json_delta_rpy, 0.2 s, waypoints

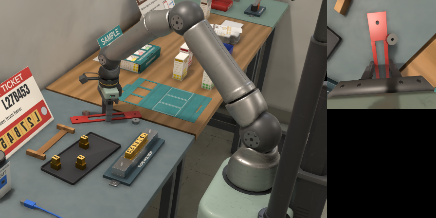R 594 -143 13, 0 0 -100, 67 -74 0, 41. Camera -136 1318 1006, 29 -81 -50, -92 -39 10

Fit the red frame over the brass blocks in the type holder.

{"arm": {"position": {"x": -1.6, "y": 1.9, "z": 1.5}, "rotation": {"roll": -0.3, "pitch": 0.1, "yaw": 0.5}, "grip": 0.28}}
